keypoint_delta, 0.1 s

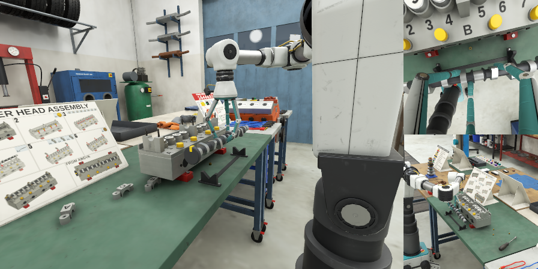R 82 183 690, 1 100 1, 95 -1 32, 61, tips 0 -34 198, 60 36 200, -6 3 199. Base. Camera 1083, -1 23 97, 100 4 0

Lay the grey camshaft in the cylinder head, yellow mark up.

R498437500515501506487501497t500542485i436461487m550472463 B500500500
